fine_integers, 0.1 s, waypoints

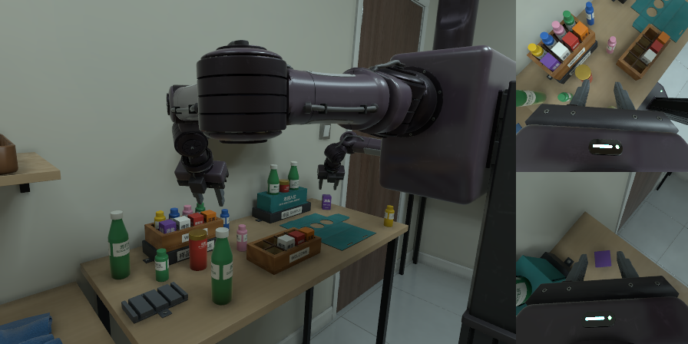R 625 -431 108, 39 -42 -82, -73 -69 1, 55. L 460 316 224, 34 -47 -82, -81 -59 0, 46. Base. Camera -181 748 458, 72 -66 -20, -67 -74 3
62496,-43062,10760,25553,-10978,8087,5482,46043,31585,22367,24562,-12532,7776,4588,0,0,0

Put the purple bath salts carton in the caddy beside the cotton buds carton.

62419,-43125,9796,25574,-10972,8161,5482,45993,31543,22459,24592,-12567,7771,4588,-14,-16,-2
